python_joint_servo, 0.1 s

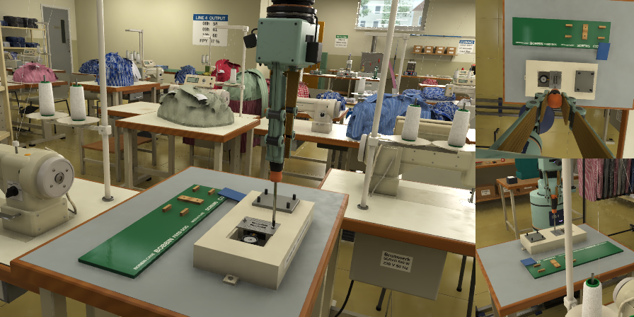R joints 22 18 122 0 39 -17, 569 -218 229, 0 0 -100, -8 -100 0, 32. Torso joints 153. Base. Camera 377 505 417, 35 -90 -28, -93 -38 5
arm.servo_j([0.384, 0.323, 2.133, -0.002, 0.684, -0.298])
arm.gripper.move(0.032)
torso.move(0.153)
base.move(0.000, 0.000, 0.000)

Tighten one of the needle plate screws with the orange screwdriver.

arm.servo_j([0.383, 0.321, 2.137, -0.002, 0.682, -0.656])
arm.gripper.move(0.000)
